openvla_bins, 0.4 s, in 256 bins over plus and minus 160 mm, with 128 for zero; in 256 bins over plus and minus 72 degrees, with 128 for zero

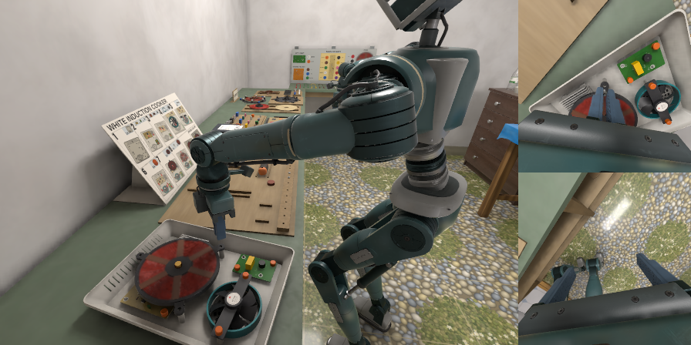R 382 -260 1232, 1 88 47, 68 -35 64, 110. L -91 138 607, 2 88 47, 43 42 -80, 8. Base. Camera 1275, -1 -88 -47

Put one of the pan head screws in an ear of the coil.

128 128 128 128 128 128 255 128 132 130 128 128 128 0 128 128 128
